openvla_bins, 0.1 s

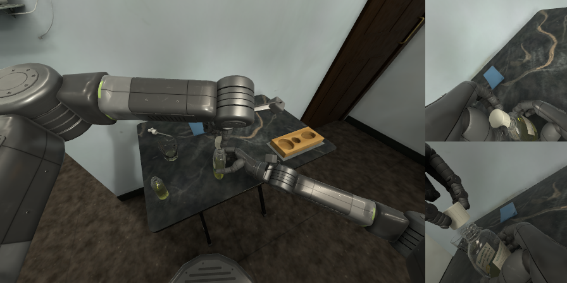R 22 79 538, -95 25 19, -6 -74 67, 61, tips 16 9 124, 21 84 125, 4 86 126, -13 87 122, -28 81 109. L 26 -5 455, -1 69 72, 21 71 -67, 25, tips 15 -25 124, 24 -64 126, 6 -65 125, -10 -42 56, -22 -41 51. Base. Head -3 37. Camera 511, 1 -69 -72

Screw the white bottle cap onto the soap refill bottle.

128 128 128 128 128 128 124 128 128 128 128 128 128 128 128 128 128 128 128 128 128 128 128 129 128 128 128 128 27 128 128 128 128 128 128 128 128 128 128 128 128 128 128 128 128 128 128 128 128
